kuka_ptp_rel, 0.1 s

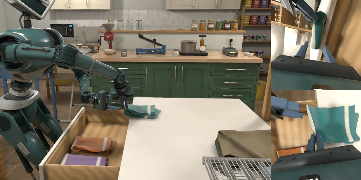R joints 92 26 -116 79 -69 44 -53, 544 -61 854, 10 41 -91, 99 7 14, 7. L joints 33 29 -84 100 -54 -59 12, 496 33 834, 96 -25 -9, -9 0 -100, 51. Torso joints 388. Base. Camera 664 -1319 1312, -5 96 -28, 100 5 0

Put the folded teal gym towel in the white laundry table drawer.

R: PTP_REL {A1 -0.65, A2 -1.19, A3 1.00, A4 -3.02, A5 2.40, A6 3.61, A7 -1.54}
R: GRIP(5.4)
L: PTP_REL {A1 -0.51, A2 -0.46, A3 -0.40, A4 -1.95, A5 -3.84, A6 -0.38, A7 2.37}
L: GRIP(52.5)
